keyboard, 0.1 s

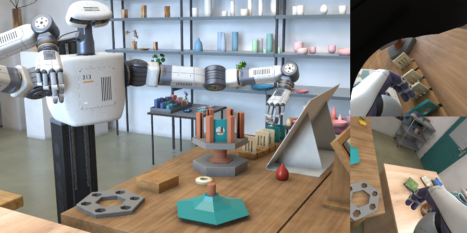R -356 228 1401, 0 100 0, 29 0 -96, 67, tips 15 6 124, 24 88 125, 7 88 126, -10 41 66, -21 39 59. L 401 436 1923, 0 100 0, 64 0 76, 25, tips 15 -27 124, 24 -67 125, 7 -67 125, -10 -40 66, -22 -39 59. Base. Camera 547, 0 21 98, 100 2 0

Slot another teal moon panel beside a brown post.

L> f5 x5 thumb 0 -4 0 index 0 3 0 middle 0 4 0
